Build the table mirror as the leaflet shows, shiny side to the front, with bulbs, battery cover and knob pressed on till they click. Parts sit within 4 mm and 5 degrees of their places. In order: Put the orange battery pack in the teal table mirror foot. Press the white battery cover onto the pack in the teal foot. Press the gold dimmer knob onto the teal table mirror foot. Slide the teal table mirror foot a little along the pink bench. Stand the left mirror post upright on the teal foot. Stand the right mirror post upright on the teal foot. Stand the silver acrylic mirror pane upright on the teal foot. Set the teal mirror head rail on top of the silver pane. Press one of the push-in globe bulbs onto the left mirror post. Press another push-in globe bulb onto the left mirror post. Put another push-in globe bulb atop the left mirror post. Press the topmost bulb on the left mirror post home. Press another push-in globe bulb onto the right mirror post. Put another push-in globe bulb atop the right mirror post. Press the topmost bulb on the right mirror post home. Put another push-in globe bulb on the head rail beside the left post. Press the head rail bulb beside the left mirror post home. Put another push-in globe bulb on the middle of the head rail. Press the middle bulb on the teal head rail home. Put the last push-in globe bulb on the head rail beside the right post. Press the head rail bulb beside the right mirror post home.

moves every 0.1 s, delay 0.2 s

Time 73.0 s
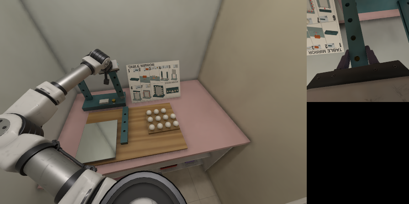C544 R434589414486566574404509474045e416560285 E488544

R500501502
R500500501
hold
hold
hold
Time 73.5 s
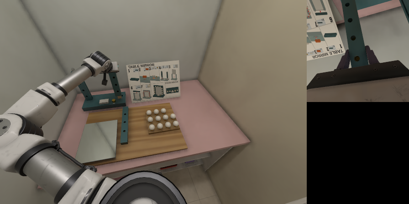C544 R434589416486564576402501481045e416560285 E488544

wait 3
R498502509
R497505520500501501500
R496507527
R496507527
R496508521
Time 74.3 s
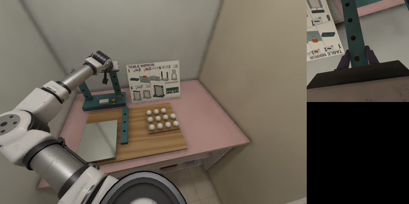C544 R433591421486564576402500482045e417561289 E488544

R498508515
R499506507
R500504502
R500506500
R500510500
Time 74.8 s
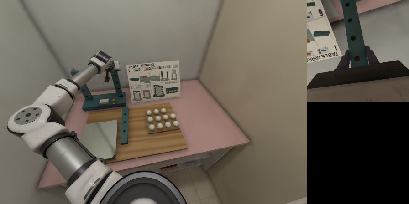C544 R431595430486564576402500481045e421564297 E488544

R500509499
R499505500
R500501500
R500500500
hold
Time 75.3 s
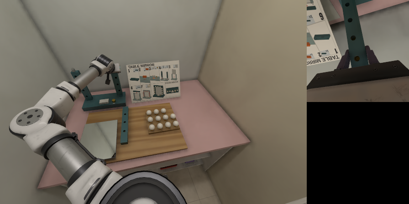C544 R431599430486564576402501481045e421565297 E488544

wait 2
R500505500
R500511500
R500513500
R499511500500500501500
R499508500
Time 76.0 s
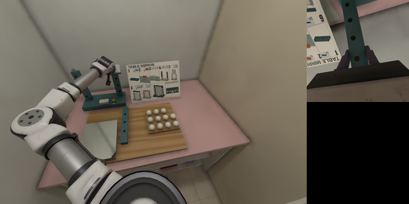C544 R431601430486564576402501481045e421567297 E488544

hold
R499505500500500501500
hold
hold
hold
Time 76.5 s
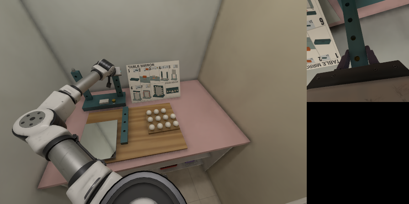C544 R431604430486563576402501481045e421568297 E488544

hold
R500503501
R500502501499500501511
hold
hold
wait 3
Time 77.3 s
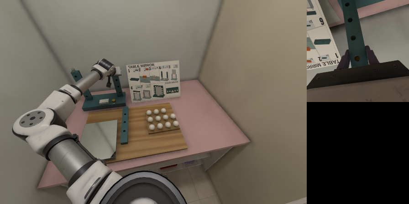C544 R431604430486564576402501481045e421568297 E488544

hold
hold
hold
R501492491
R503482481
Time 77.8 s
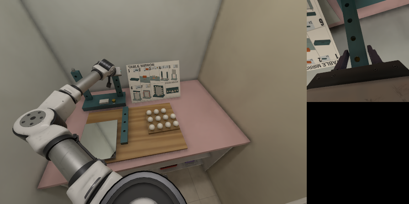C544 R431604430486564576402500481056e421568297 E488544

R504472474
R505466474
R505460475e493481479
R505456476
R505454478
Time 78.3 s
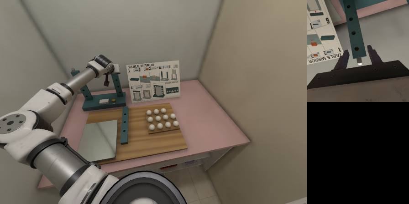C544 R433593420485564576402500481056e417561289 E488544

R505457480
R504466484
R502475488500500499500
R501486493
R500494497
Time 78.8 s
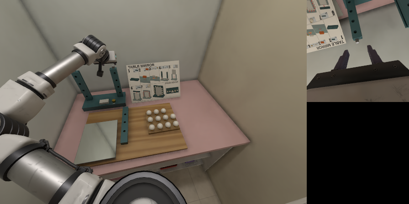C544 R436571409486564576402500482056e416550280 E488544

R500498500
hold
hold
hold
B503502496
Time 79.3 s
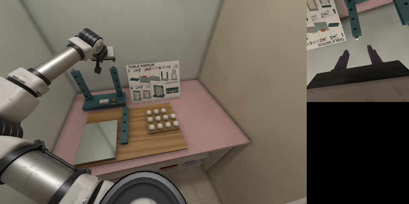C544 R436567407486564576402500482056e416548278 E488544

B511508485
B521516469
B531523454
B540528443
B545531436
B546533434
